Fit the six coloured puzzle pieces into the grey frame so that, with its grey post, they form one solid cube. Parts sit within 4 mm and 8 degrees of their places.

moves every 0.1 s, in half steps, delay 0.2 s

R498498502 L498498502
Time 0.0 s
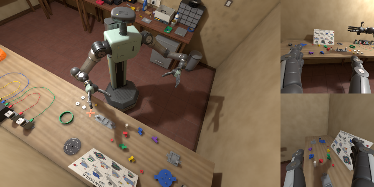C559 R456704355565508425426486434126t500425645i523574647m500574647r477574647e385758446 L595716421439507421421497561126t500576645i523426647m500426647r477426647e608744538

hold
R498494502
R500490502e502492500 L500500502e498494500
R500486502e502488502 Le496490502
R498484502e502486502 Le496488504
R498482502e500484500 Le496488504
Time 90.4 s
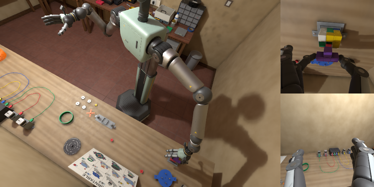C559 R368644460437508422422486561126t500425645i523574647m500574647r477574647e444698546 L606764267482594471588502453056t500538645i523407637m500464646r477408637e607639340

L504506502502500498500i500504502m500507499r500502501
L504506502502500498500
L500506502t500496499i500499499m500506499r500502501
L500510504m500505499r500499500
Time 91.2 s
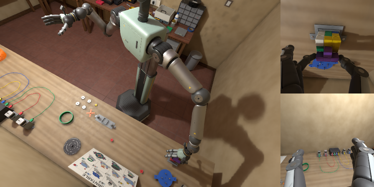C559 R368644460437508422422486561126t500425645i523574647m500574647r477574647e444698546 L607768267484595472588501452056t500538645i523410638m500464647r477409638e607644341

Lr500500499
Li500501500m500507499r500502501
Lm500506499
L502498504i500500499m500505499r500501501
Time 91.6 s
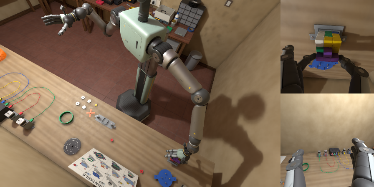C559 R368644460437508422422486561126t500425645i523574647m500574647r477574647e444698546 L607768267484595472588501452056t500538645i523410639m500465647r477409638e607644341

L502506504500500498500t500496499i500499499r500499500
L502514504502500498500i500498499r500497499
L500514504r500498499
L500512504i500499500m500506499
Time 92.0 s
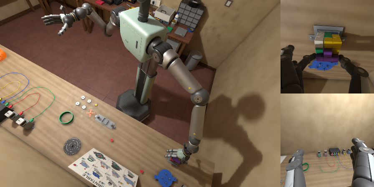C559 R368644460437508422422486561126t500425645i523574647m500574647r477574647e444698546 L607770267484595473588501452056t500538645i523409638m500464647r477409638e606646341

Lt500496500i500501501m500507499r500498499
Li500502501m500508499r500500499
L502498504t500495500i500502501r500501500
Li500502501
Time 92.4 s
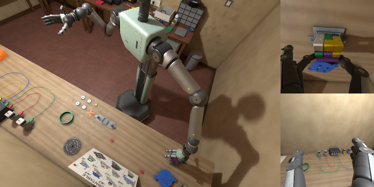C559 R368644460437508422422486561126t500425645i523574647m500574647r477574647e444698546 L607772267484595473588501452056t500538645i523409638m500464647r477407637e606649342

Li500502501m500506499r500503502
Lt500497500i500501501m500505500r500502501
Lt500499500i500499500m500502500r500500501
Lt500501500m500499500r500499499
hold
Lt500501500m500499500r500500499
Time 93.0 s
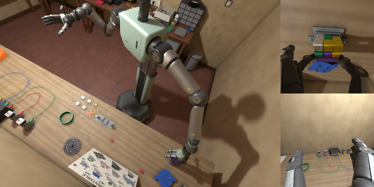C559 R368644460437508423422486561126t500425645i523574647m500574647r477574647e444698546 L607772267485595473588501452057t500538645i523410639m500464647r477410639e606649342

Lt500502500m500499500r500499499
Lt500504500m500497500
Lt500505500m500496500
Lt500503500i500497498r500496498
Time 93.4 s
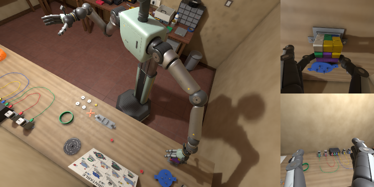C559 R368644460437508422422486561126t500425645i523574647m500574647r477574647e444698546 L607772268485595473588501452060t500540645i523409639m500462647r477409638e606649342

Li500493495r500493495
Li500493494r500492494
Li500494495r500493494
Li500496497r500494496
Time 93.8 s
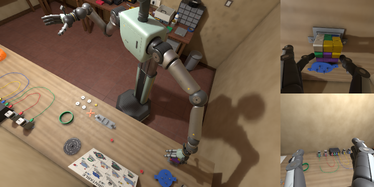C559 R368644460437508422422486561126t500425645i523574647m500574647r477574647e444698546 L607772268485595473588501452066t500543645i523407637m500459647r477406636e606649342

Li500497497
Li500496497
L500494502i500495496r500499499
L500482502
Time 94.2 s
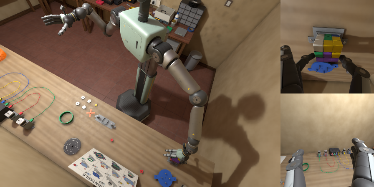C559 R368644460437508422422486561126t500425645i523574647m500574647r477574647e444698546 L607772268485595473588501452066t500543645i523402633m500459647r477398630e606649342

L500468504
L500450504
L503440510
L505432514
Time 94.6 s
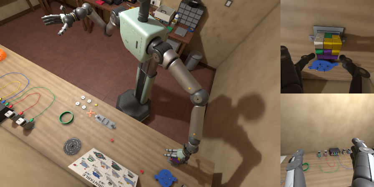C559 R368644460437508422422486561126t500425645i523574647m500574647r477574647e444698546 L607769267485595473588500452066t500543645i523399630m500459647r477398629e607645341

L507438520
L509450519
L507464516
L504480508
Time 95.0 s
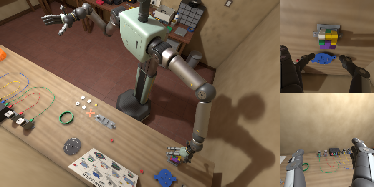C559 R368644460437508423422486561126t500425645i523574647m500574647r477574647e444698546 L609754270485595473588500452066t500543645i523399630m500459647r477397629e604625339

L502492504
hold
hold
hold
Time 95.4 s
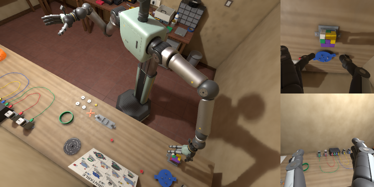C559 R368644460437508422422486561126t500425645i523574647m500574647r477574647e444698546 L610751272485595473588500452066t500543645i523399630m500459647r477397629e604622339

hold
hold
hold
hold
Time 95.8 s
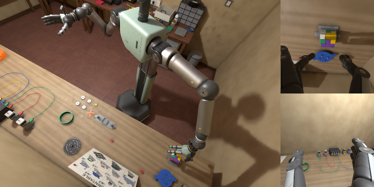C559 R368644460437508422422486561126t500425645i523574647m500574647r477574647e444698546 L610751271485595473588500452066t500543645i523399630m500459647r477397629e604622339

hold
hold
hold
hold
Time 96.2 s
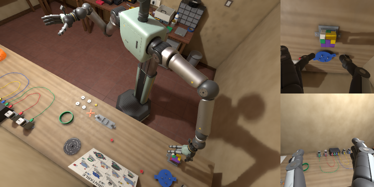C559 R368644460437508422422486561126t500425645i523574647m500574647r477574647e444698546 L610751271485595473588500452066t500543645i523399630m500459647r477397629e604622339

done
